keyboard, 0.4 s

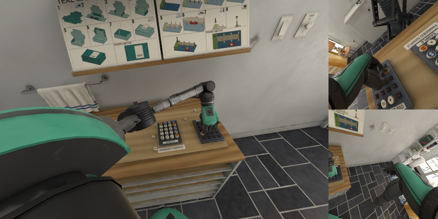R 337 3 170, 0 100 1, 68 -1 74, 96, tips 15 -12 123, 21 106 124, 4 106 125, -13 107 122, -28 104 102. L 161 480 382, -1 100 9, -6 -9 99, 10, tips 15 -28 124, 16 -61 123, 7 -43 72, -10 -41 65, -21 -40 58. Base. Head 43 34. Camera 1285, -6 64 76, 100 10 0

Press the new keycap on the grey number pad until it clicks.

L> r10 z5 index 0 -5 1 middle 1 0 1 ring 0 0 1 little 0 1 1
